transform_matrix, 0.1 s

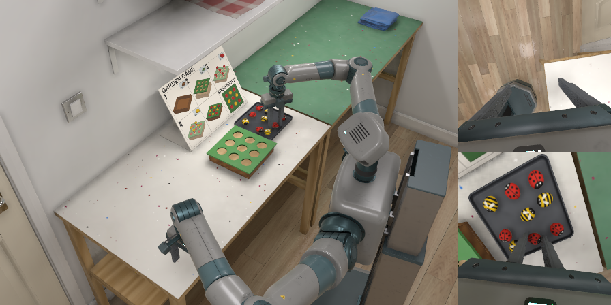R 490 -483 21, 0 0 -100, -73 -69 0, 35. L 446 411 172, 0 0 -100, 97 -24 0, 128. Base. Camera 26 1073 1390, 29 -66 -69, -92 -39 -2
right matrix: 0.687 -0.726 0.002 0.490 -0.726 -0.687 -0.002 -0.483 0.003 0.000 -1.000 0.021; gripper: 0.035
left matrix: 0.238 0.971 0.004 0.446 0.971 -0.238 0.000 0.411 0.001 0.004 -1.000 0.172; gripper: 0.128
base: 0.000 0.000 0.000

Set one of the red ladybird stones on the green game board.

right matrix: 0.687 -0.727 0.002 0.489 -0.727 -0.687 -0.002 -0.484 0.003 0.000 -1.000 0.028; gripper: 0.025
left matrix: 0.238 0.971 0.004 0.446 0.971 -0.238 0.000 0.410 0.001 0.004 -1.000 0.173
